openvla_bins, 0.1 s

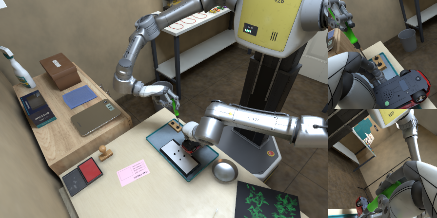R 29 -3 863, 54 79 31, 82 -41 -39, 3, tips 21 60 123, 27 80 138, 5 79 139, -11 43 71. L 140 133 857, 23 62 75, 59 53 -61, 51, tips 13 -16 134, 26 -83 135, 8 -84 135, -11 -47 60. Base. Camera 777, -8 -71 -70

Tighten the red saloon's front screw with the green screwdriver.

128 128 128 128 128 128 0 128 128 128 128 128 128 128 128 128 128 128 128 129 128 128 131 154 154 88 128 128 128 128 128 128 128 128 128 128 128 128 128 128 128
